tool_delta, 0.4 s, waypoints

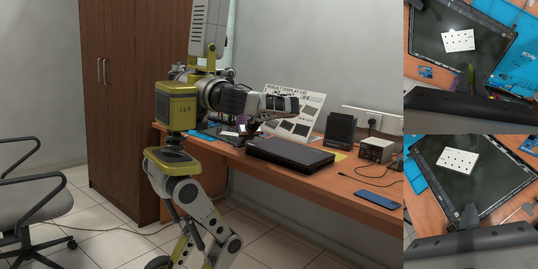R 241 548 1727, -20 77 61, 95 1 30, 0. L 167 425 1927, 2 100 3, -80 0 60, 10. Base. Camera 1320, 1 29 96, 100 -4 0

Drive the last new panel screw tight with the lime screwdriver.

R498500502500499500500 L510479499498501396490
